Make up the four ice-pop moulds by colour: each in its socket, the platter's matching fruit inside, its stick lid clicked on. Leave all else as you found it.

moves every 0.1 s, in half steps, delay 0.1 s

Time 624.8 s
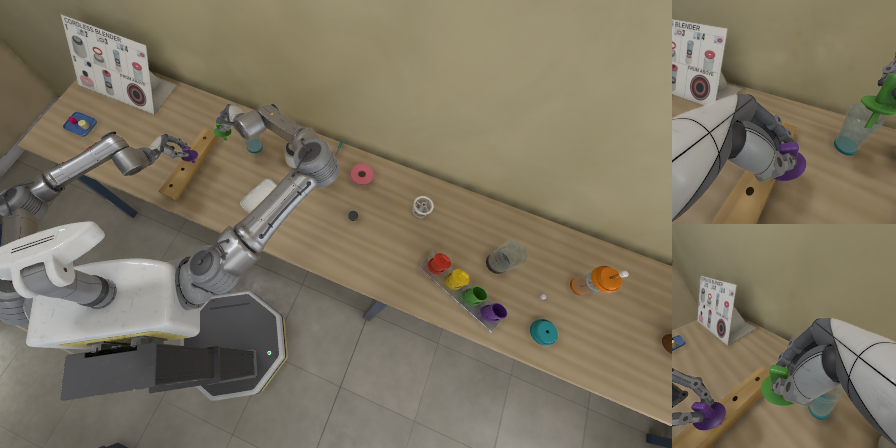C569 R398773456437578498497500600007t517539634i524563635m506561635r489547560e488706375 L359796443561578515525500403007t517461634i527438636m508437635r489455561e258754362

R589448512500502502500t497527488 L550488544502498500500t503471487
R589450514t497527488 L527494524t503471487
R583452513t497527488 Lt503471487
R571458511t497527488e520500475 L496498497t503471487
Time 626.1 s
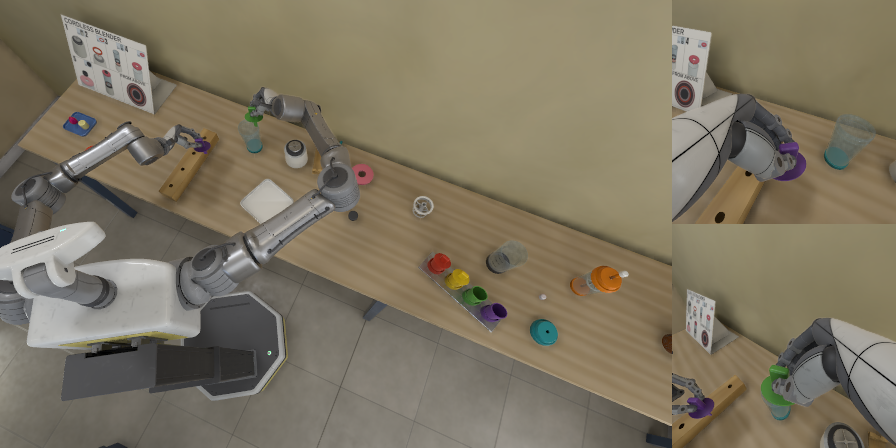C569 R428757460436577499499500600007t517539634i524563635m506561635r489547560e503709359 L368795451561578516526500403007t517461634i527438636m508437635r489453560e271753370

R494498497t495527488 Lt503471487
Rt495527488 Lt503471487
Rt495527488 Lt503471487
Rt495527488 Lt503471487
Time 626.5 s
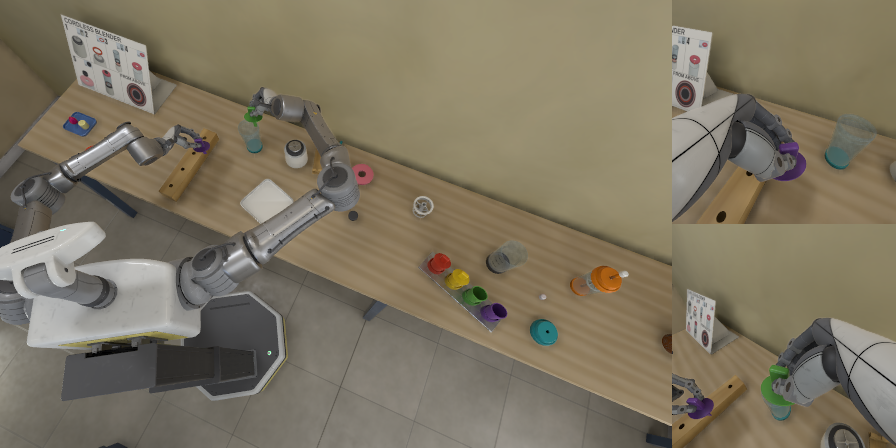C569 R428758460436577499498500600007t517539634i524563635m506561635r489547560e503709359 L368795451561578516526500403007t517461634i527438636m508437635r489453560e270753369

Rt495527488 Lt503471487 B500499500
Rt495527488 Lt503471487 B499496497
Rt495527488 Lt503471487 B498490494
Rt495527488 Lt503471487 B496484490
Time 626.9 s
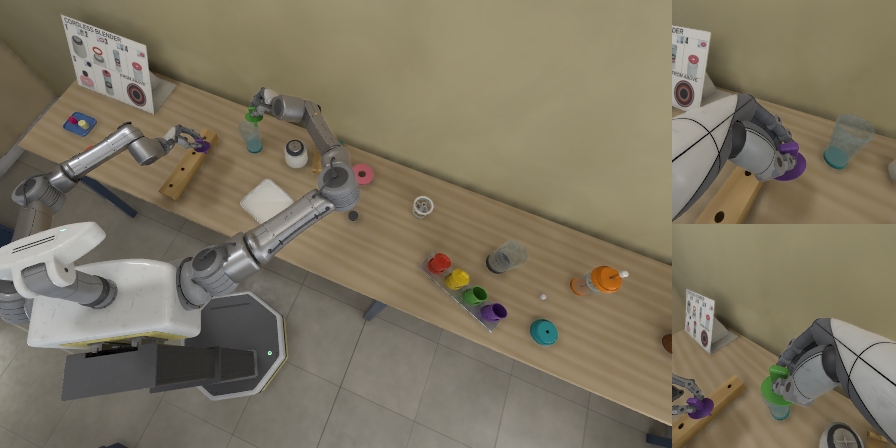C569 R429758460437577499499500600007t517539634i524563635m506561635r489547560e504709359 L369795451561578516525500403007t517461634i527438636m508437635r489453560e271753370

Rt495527488 Lt503471487 B495479486
Rt494527488 Lt503471487 B493474482
Rt494527488 Lt503471487 B492469480
Rt494527488 Lt503471487 B491463477
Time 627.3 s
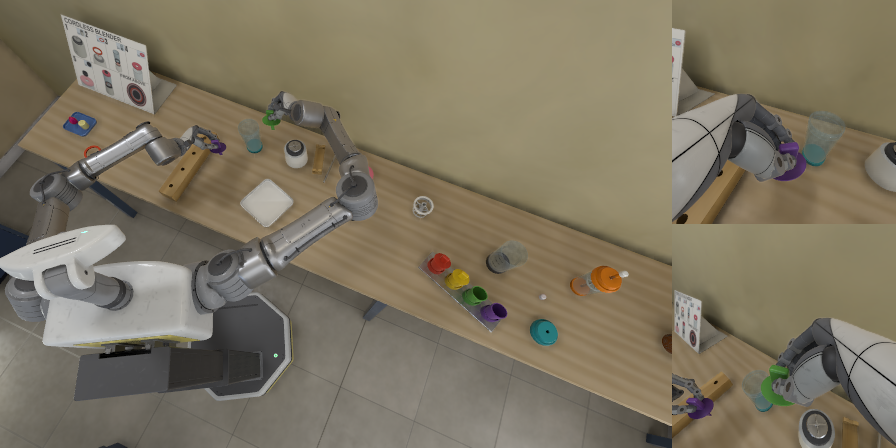C569 R448758456437577502503500600007t517539634i524563635m506561635r489547560e516709353 L387795450561578513521500402007t517461634i527438636m508437635r489453560e283753373

Rt494527488 Lt503471487 B490459473
Rt494527488 Lt503471487 B488455470
Rt494527488i499486494 Lt503471487 B487451467
Rt494527488 Lt503471487 B486446465
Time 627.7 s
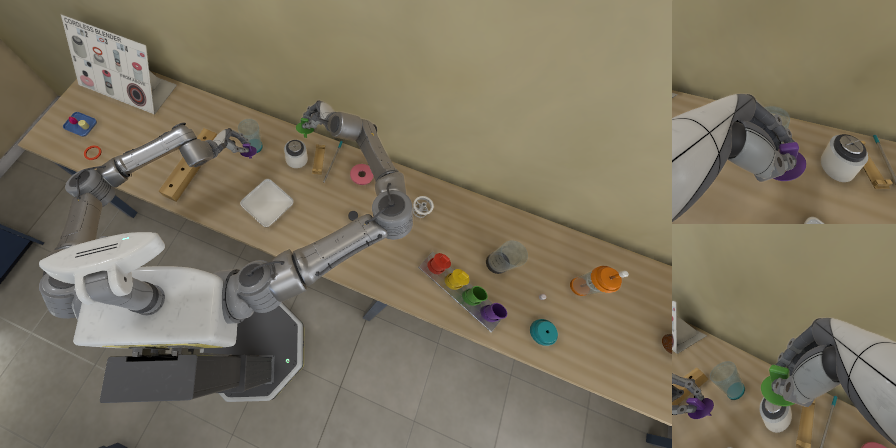C569 R480758447437577507511500599007t517539634i524563635m506561635r489547560e538709340 L419795446562578508513500401007t517461634i527438636m508437635r489453560e308753377

Rt494527488i499487495 Lt503472487 B485443463
Rt494527488 Lt503472487 B484440461
Rt494527488 Lt503472487 B483438459
Rt494527488i497488495 Lt503472487 B483436457
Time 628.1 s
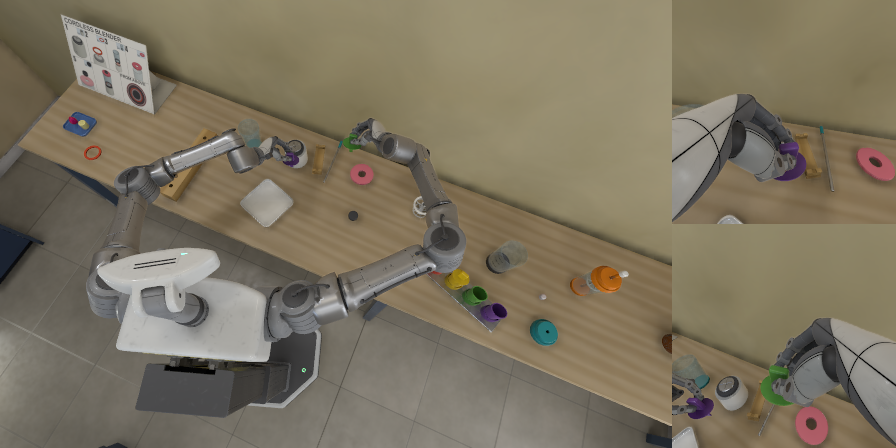C569 R530758428438577515524500597007t517539634i526562635m506561635r489547560e577709311 L469795434563578500500500400007t517461634i527438636m508437635r489453560e354753380

Rt494527488 Lt502472488 B482434456
Rt494527488 Lt502472488 B482433456
R496496497t493527488 Lt502472488 B481431455
Rt493527488 Lt503472488 B481431455
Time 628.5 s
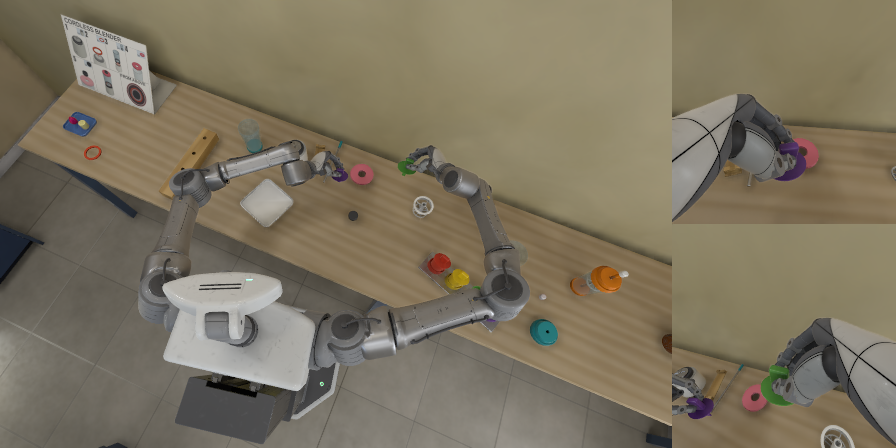C569 R571758406440577522535500594007t517539633i525563635m506561635r489547560e601709288 L512795419562578493489500401007t517461634i527438635m508437635r489453560e386753378

Rt493527488 Lt503472488 B481431455
Rt493527488 Lt503472488 B481432455
Rt493527488 Lt503472487 B482433455
Rt493527488 Lt503472487 B482435456
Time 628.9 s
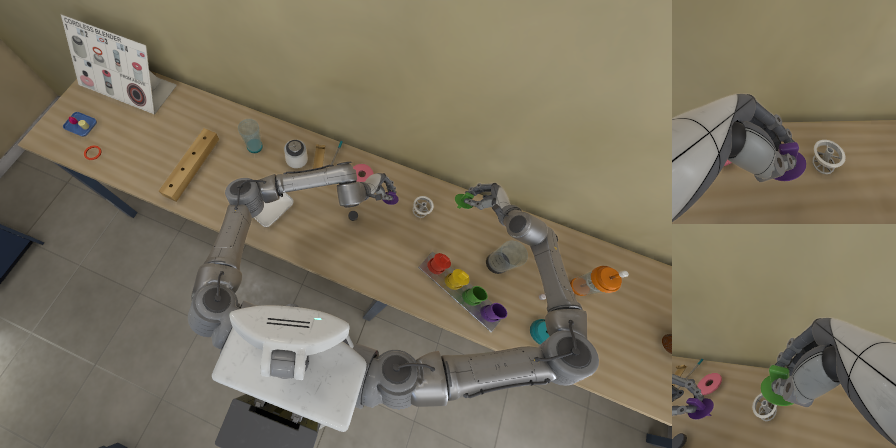C569 R617758374444577530547500588007t517539633i525563635m506561635r489547560e630709253 L559795394561578485476500403007t517461634i527438635m508437635r489453560e429753371

Rt493527488 Lt503472488 B483436458
Rt493527488 Lt502472488i496516493 B483438459
Rt493527488 Lt502472488 B484441461
Rt493527489 Lt502472488 B485444463
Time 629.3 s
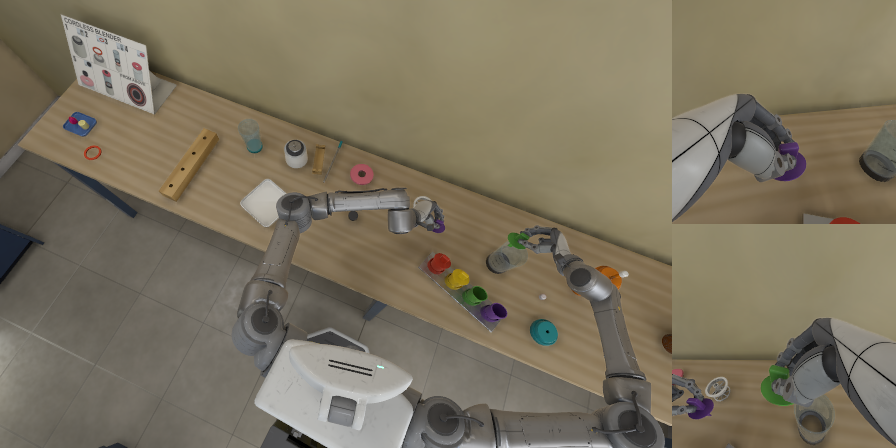C569 R654758339448577536557500582007t517539633i525563635m506561635r489547560e654709217 L600795366559578478464500407007t517461634i526438635m508437635r489453560e468753359

Rt493527489 Lt502472488 B487447465
Rt493527488 Lt502471488 B488451468
Rt493527488 Lt502471488 B488455471
Rt493527488 Lt502471488 B489460474
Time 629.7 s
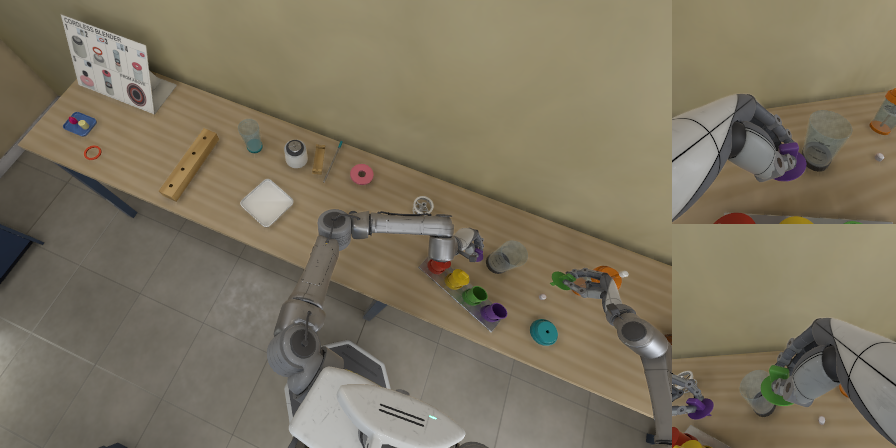C569 R682758307452577541565500576007t517539633i525563635m506561635r489547560e669709186 L630795340556578472455500411007t517461634i526438635m507437635r489453560e500753346

Rt493527488 Lt502471488 B491465477
Rt493527489 Lt502471488 B493470480
Rt493527489 Lt502471487 B494475483
Rt492527489 Lt502471487 B495480487
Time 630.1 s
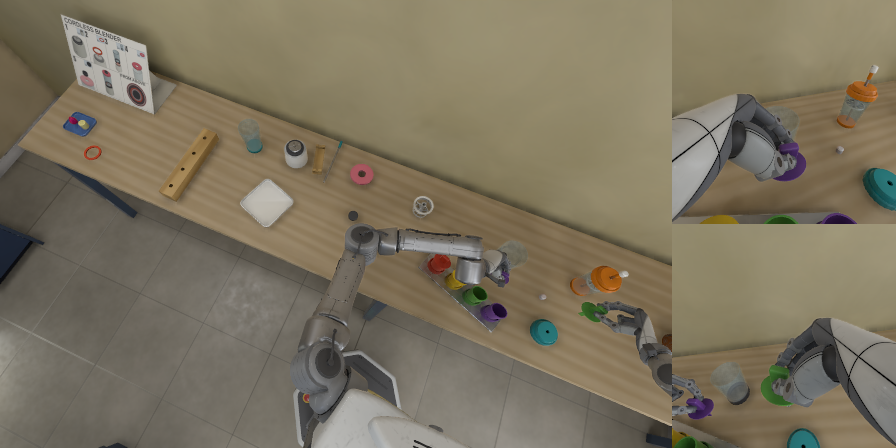C569 R698757285455577545570500571007t517539633i525563635m506561635r489547560e678709163 L649794321554578469450500414007t517461634i526438635m507437635r489453560e520753335

Rt492527488 Lt502471487 B497486491
Rt492527488 Lt502471487 B498491494
Rt492527488 Lt502471488
Rt492527488 Lt502471488
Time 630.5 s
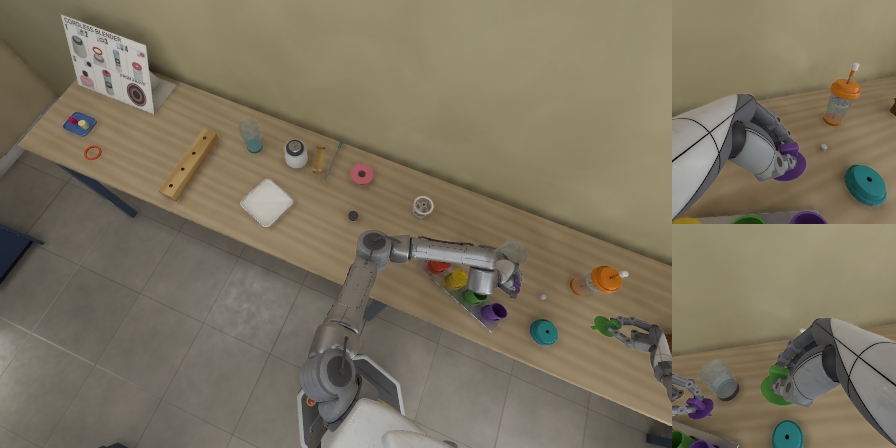C569 R704758277456577546572500570007t517539633i525562635m506561635r489547560e681709154 L655795314553578467447500415007t517461634i526438635m507437635r489453560e528753330

Rt492527489 Lt502471487
Rt492527489 Lt502471487
Rt492527489 Lt502471487
Rt492527488 Lt502471488
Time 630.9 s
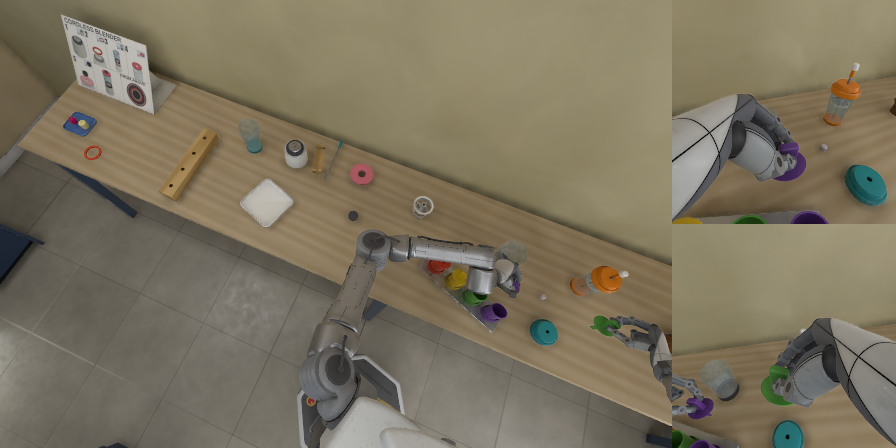C569 R703758277456577546572500570007t517538634i525562635m506561635r489547560e681709153 L655795314554578467447500415007t517461634i526438635m507437635r489453560e529753329

Rt492527488 Lt502471488
Rt492527488 Lt502471488
Rt492527488 Lt502471487
Rt492527489 Lt502471487
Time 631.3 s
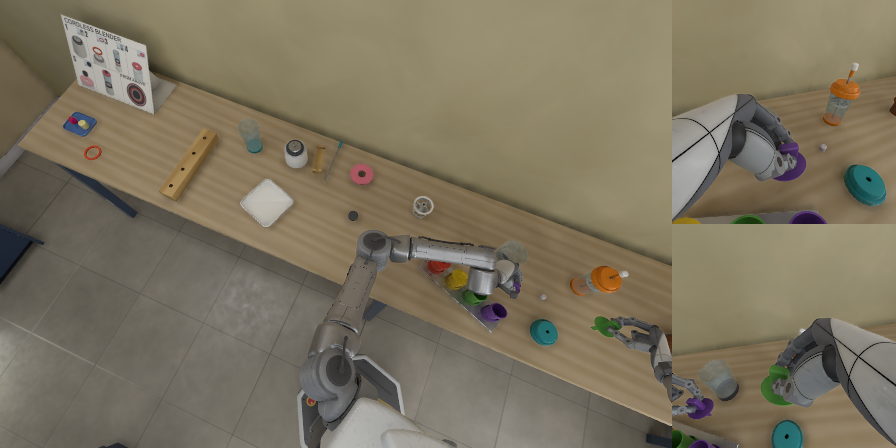C569 R704758277456577546572500570007t517539633i525562635m506561635r489547560e681709153 L655795314554578467447500415007t517461634i526438635m507437635r489453560e529753329

Rt492527489 Lt502471487
Rt492527489 L492492485500506500500t502471488
Rt492527488 L485482463500514500500t502471488
Rt492527488 L477472442500522500500t502471488
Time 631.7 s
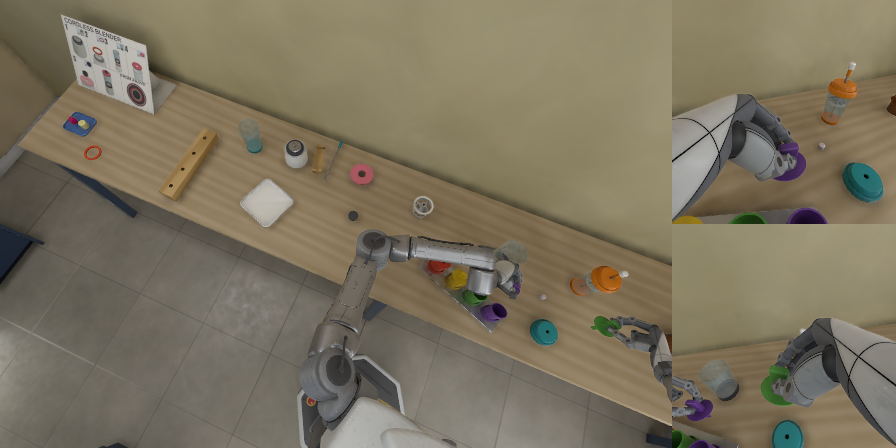C569 R704758277456577546572500570007t517538633i525562635m506561635r489547560e681709153 L654793311552578465444500417007t517461634i526438635m507437635r489453560e528752330

Rt492527488 L471470429500526500500t502471487
Rt492527489 L472484433500526500500t502471487
Rt492527489i498487495 L478506446500522500500t502471487
Rt492527489 L485514467500514500500t502471488
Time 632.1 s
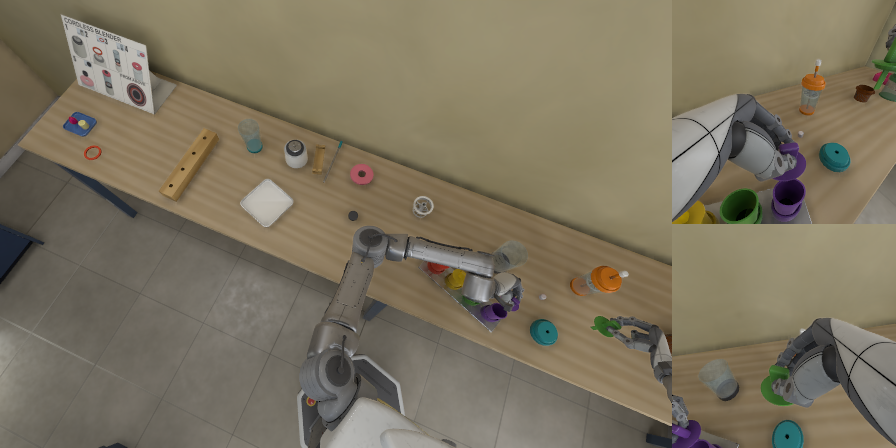C569 R703757277456577546572500570007t517538633i526562635m506561635r489547560e681710153 L649790297545578457430501428007t517461634i526438635m507437635r489453560e526751331

Rt492527488 L492508487t502471488
Rt492527488i498488495 Lt502471488
Rt492527488 Lt502471487
Rt492527488 Lt502471487
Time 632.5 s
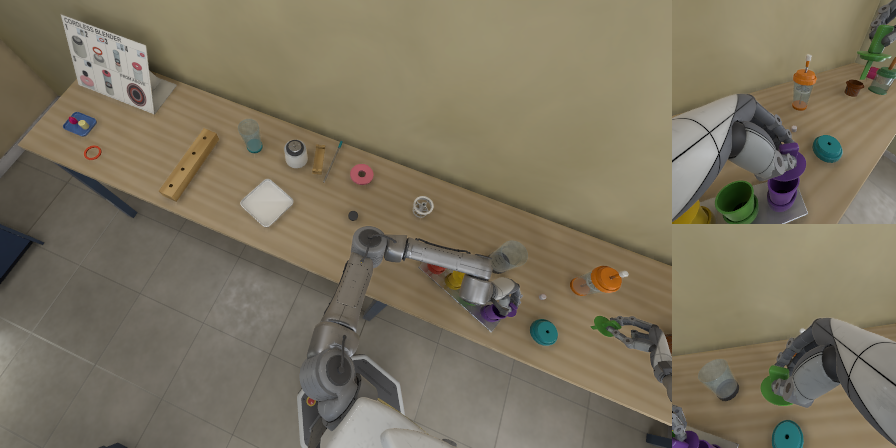C569 R703758277456577546572500570007t517538633i526562635m506561635r489547560e681710153 L648792296544578456429501430007t517461634i526438635m507437635r489453560e525751331

Rt492527488 L496512497498502500500t502471487
Rt492527489 L496536497t502471488
Rt492527489 L496552499496500499500t502471488
Rt492527489 L494554499t502471488
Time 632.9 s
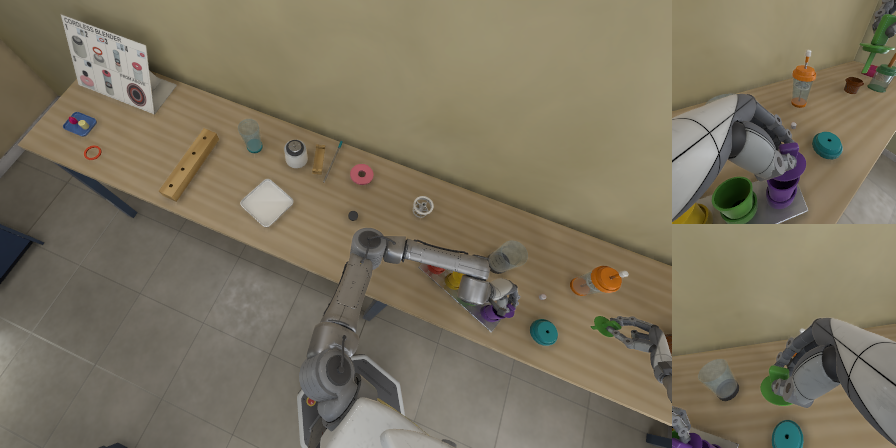C569 R703758277456577546572500570007t517538633i527562634m506561635r489547560e681710153 L648798296544578454428500431007t517461634i526438635m507437635r489453560e525755330

Rt492527488 L494544497498498498500t502471487
Rt492527488 L496532497t502471487i497515494
Rt492527488 L496522497t502471487
Rt492527489 L496518499t502471487
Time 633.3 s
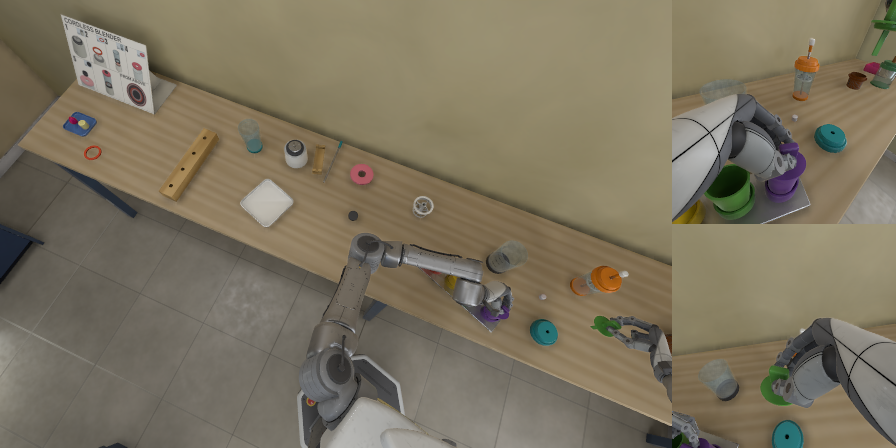C569 R703758277456577546572500570007t517538633i527562634m506561635r489547560e681709153 L648805295545577454429500430007t517461634i527438635m507437635r489453560e524759329

Rt492527489 L496520499t502472488
Rt492527489 L496528499t502472488
Rt492527488 L496528499t503471487
Rt492527488 Lt503471487m498513494
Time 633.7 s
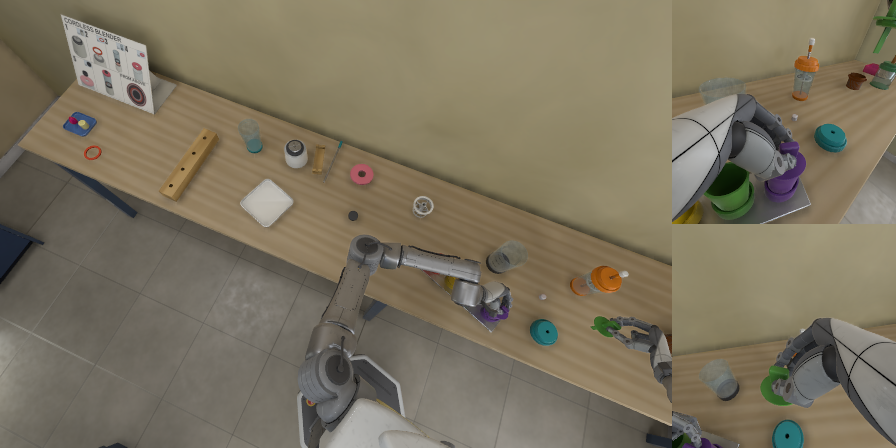C569 R703757277456577546572500570007t517538633i526562634m506561635r489547560e681710153 L648806295546576454429501430007t517460634i527438635m508437634r489453560e524760328

Rt492527488 Lt503471487
Rt492527489 Lt503472487
Rt492527489 Lt503473488i496515494
Rt492527489 L496518499t501486496i498507498m500506498
Rt492527489 L496504499t500500501i500499500m501500500
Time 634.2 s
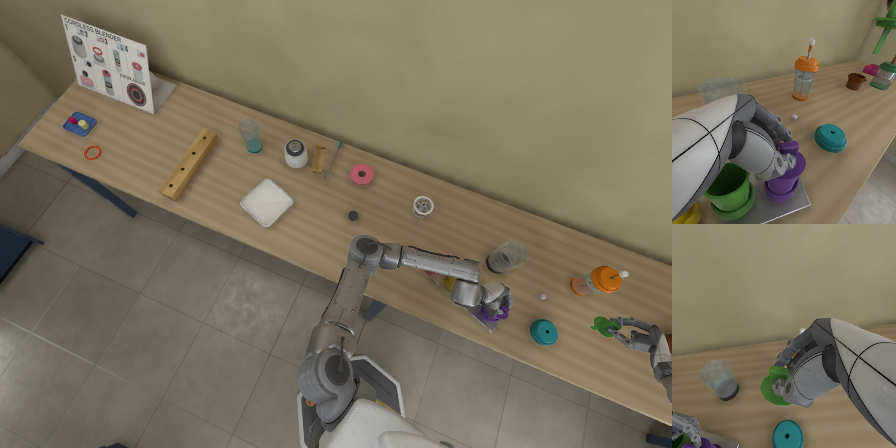C569 R703757277456577546572500570007t517538633i527562634m506561635r489547560e682710154 L648806295546576454429501430007t517460634i527438635m507437634r489453560e524760328

Rt492527489 L498500500t500501500m500499500
Rt492527489 L498500500i500499500
Rt492527489 L496478499t500500499m499499500
Rt492527489 L494444499t500500499i500499500m500499500
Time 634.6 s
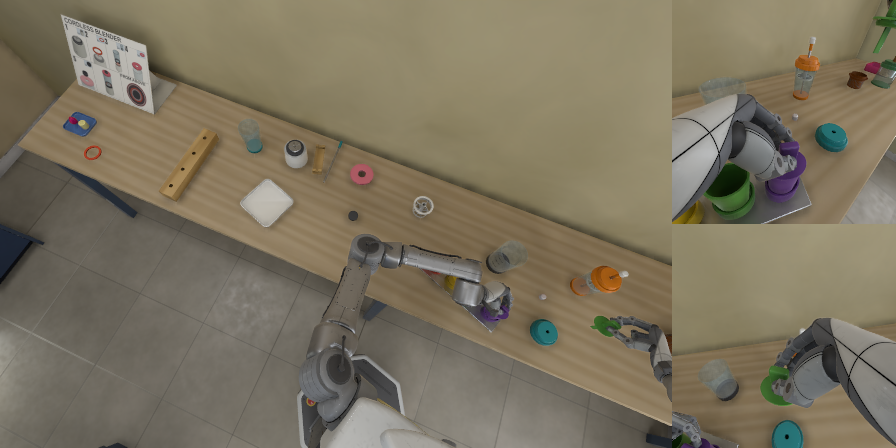C569 R704758277456577546572500570007t517538633i526562634m506561635r489547560e682710153 L648806295545577454429500430011t516462634i527436636m507435635r489453560e524760328

R479502505t492527489i497488495 L493412503t499504500i500494500m500495500r500501501
R455512515t492527489 L491396509t499506500i499495500m500495500r500502505
R429524527500498500500t492527489 L485390518r500503507
R411532537t492527489 L477394531t500502500m500499500r500503507
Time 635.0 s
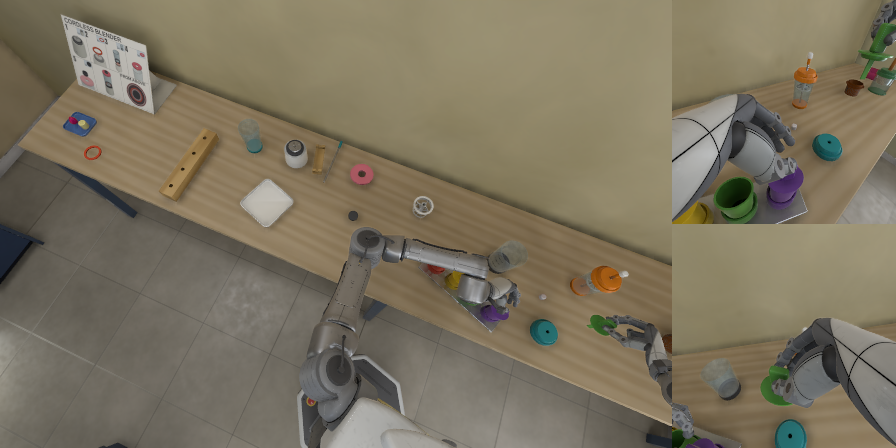C569 R698760279456577546572500570007t517538633i526562634m506561635r489547560e682709155 L647788297545577454429500430021t516467634i527431636m507430635r489455563e523747333

R402536541t492527489 L471398542m500501500r500501506e475444520
R399534541500498498500t492527489 L468404552r500500504
R399534541500496498500t492527489e499466571 L463410557
R399536541t492527489 L460414563
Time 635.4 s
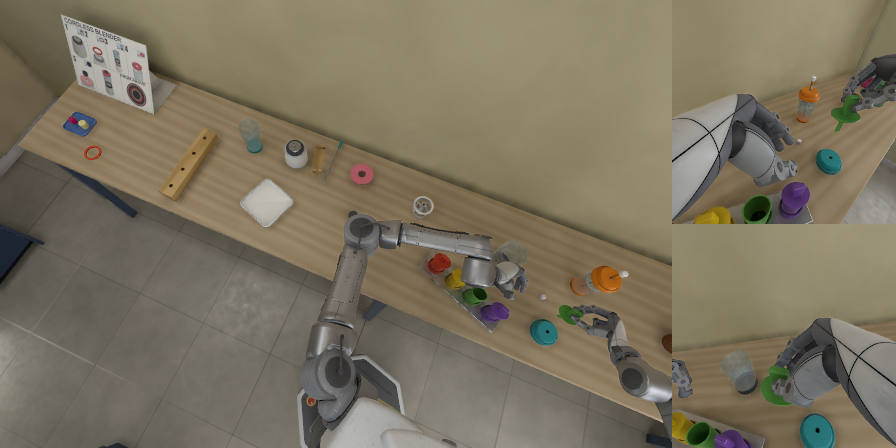C569 R681767287455577545571499571007t517538633i526562634m506561635r489547560e682705162 L642770305545577454429500430022t516468634i526430636m507430635r489457570e518738337

R399538539498498500500t492527489 L457420568r500500501
R399538539498498500500t492527489 L456424572
R399540539498498500500t492527489 L454430574
R403542538t492527489 L454434576
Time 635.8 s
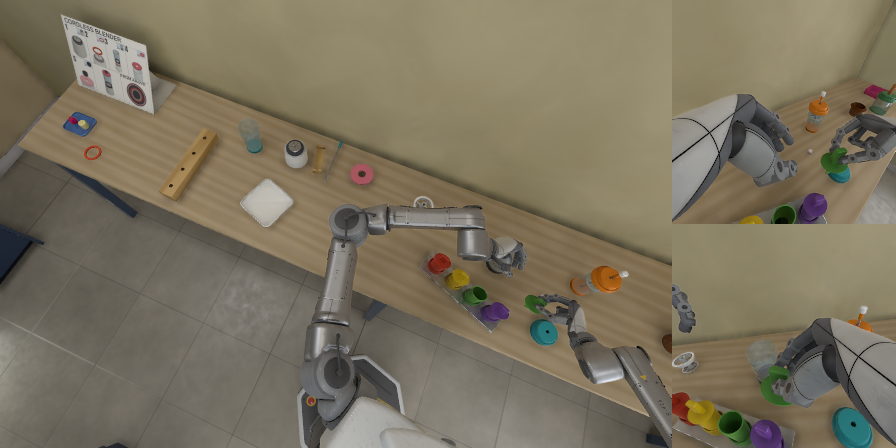C569 R661775296454577544569499572007t517538633i526562634m506561635r489547560e682700178 L635753319545577454429500430021t516468634i526430636m507431635r489456571e509729340

R405544538t492527489 L457444568
R407546538500498498500t492527489 L463454557
R420546532t492527489 L476472537
R442546521t492527489 L487488516
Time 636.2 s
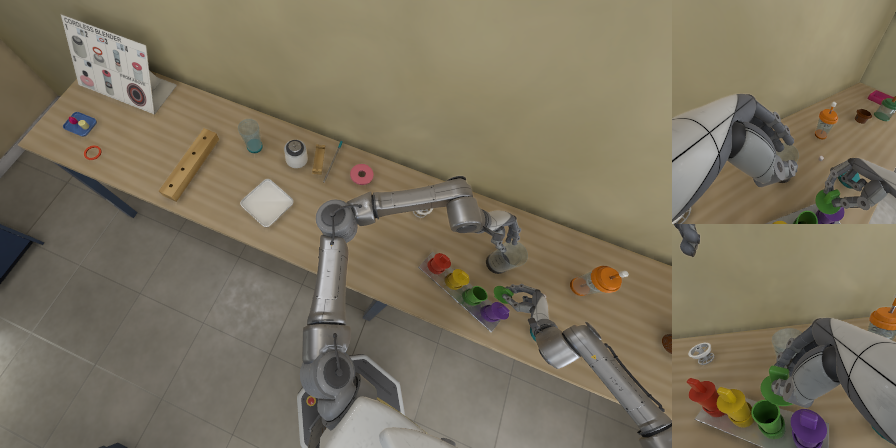C569 R641784305454578543568500573007t517538633i526562634m506561635r489547560e682713192 L627741334545577454429500430021t516468634i526430636m507431635r489456571e501724341

R468534511t492527489i497487495 L498498500
R488516502t492527489
Rt492527489
Rt492527489
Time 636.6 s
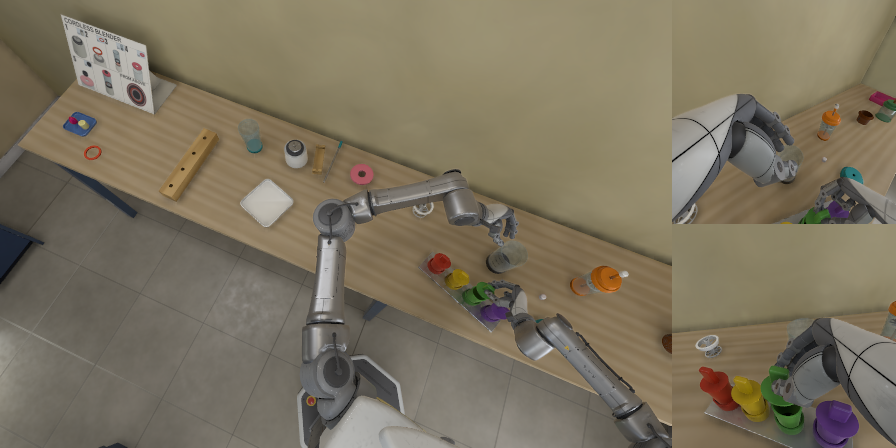C569 R633792309454578543568499573007t517538633i526562634m506561635r489547560e681721199 L625740337545577454429500430021t516468634i526430636m507431635r489456571e500724341

Rt492527489
R498498498t492527489
Rt492527489
R501498496t492527489 L501500496
Rt492527489
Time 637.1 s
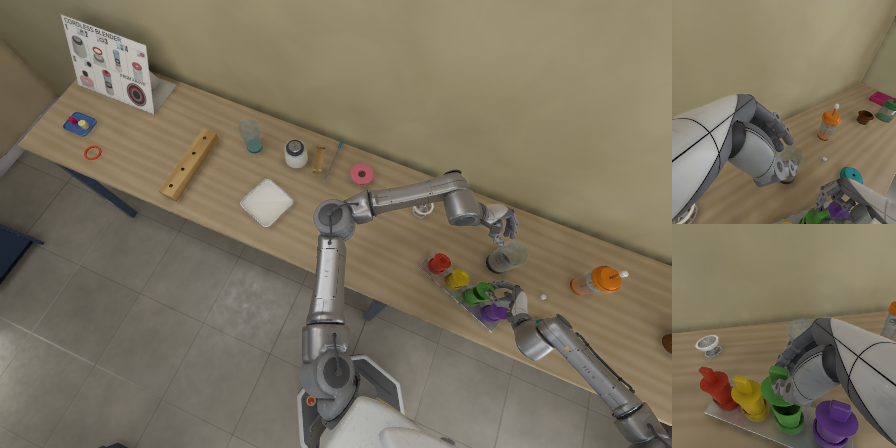C569 R633792309454578543568499573007t517538633i526562635m506561635r489547560e681722199 L625740337545577454429500430021t516468634i526430636m507431635r489456571e500724341

R501500496t492527489 L501498496
Rt492527489
Rt492527489
R498502498t492527489
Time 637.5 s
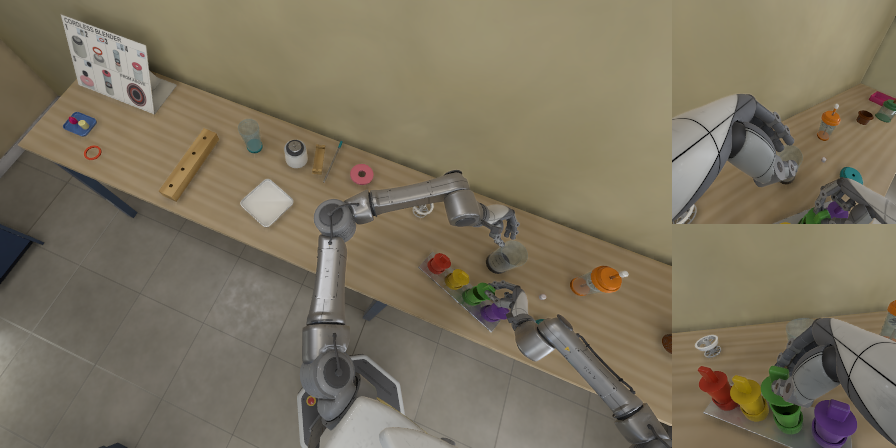C569 R634792309454578543568499573007t517538633i526562635m506561635r489547560e681722198 L626740336545577454429500430021t516468634i526430636m507431635r489456571e500724341

R500522498502498498500t492527489e497512508
R500544500503498496500t492527489
R500556500503498496500t492527489
R500552500503498496500t492527489
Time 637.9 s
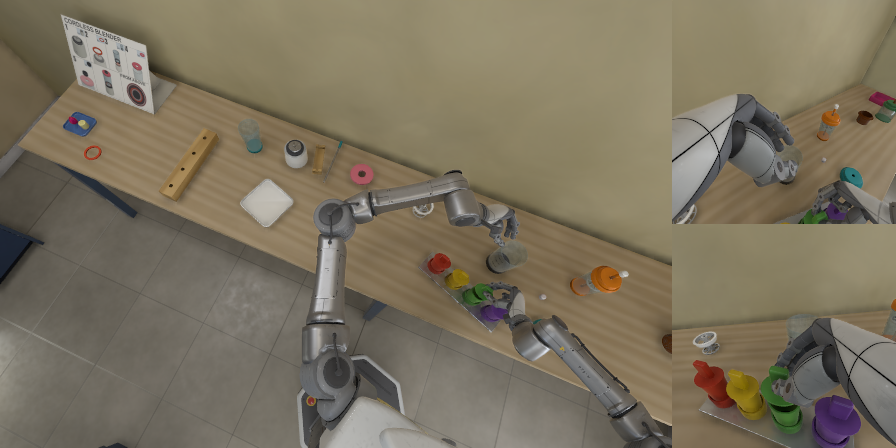C569 R634798309455578543567498574007t517538633i526562635m506561635r489547560e680724199 L626740336545577454429500430021t516468634i526430636m507431635r489456571e500723341

R500538498t492527489
R498526498t492527489
R498520498t492527489
R498518498t492527489
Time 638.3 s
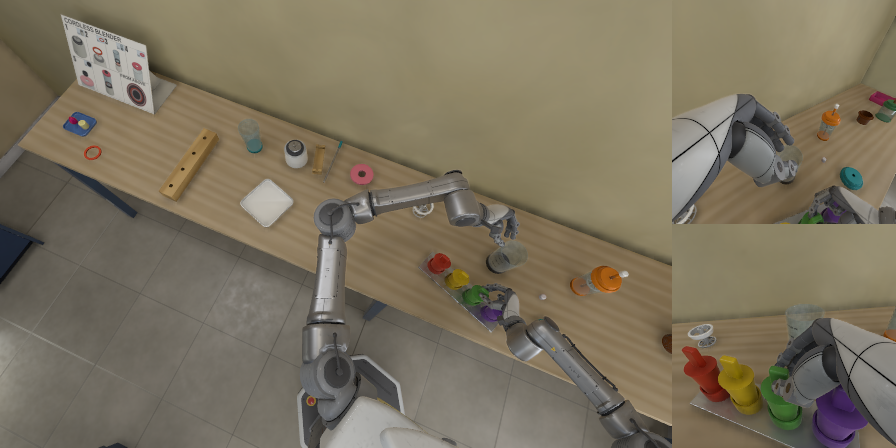C569 R634806309455578544566496575007t517538633i526562635m506561635r489547560e680732199 L626740336545577454429500430021t516468634i526430636m507431635r489456571e500724341

R498524498t492527489
R498528498t492527489
R500528498t503530487
Rt503530487
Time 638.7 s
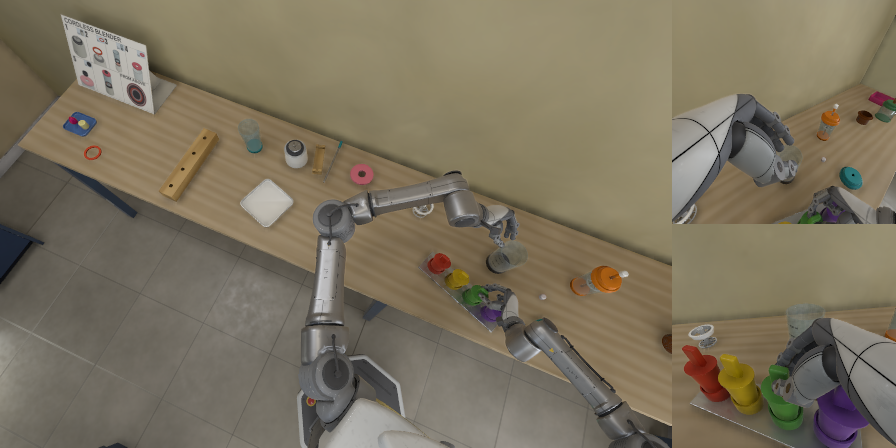C569 R634807309455578545566495575007t517538633i526562635m507561634r489547560e679734199 L625739336545577454429500430021t516468634i526430636m507431635r489456571e500724341

Rt503530488
Rt503529488i497487495
R498524498t502521493i498491497m499490496
R498512498t500506498i499497499m500497499
R498500498t500499500i501500500m501500500
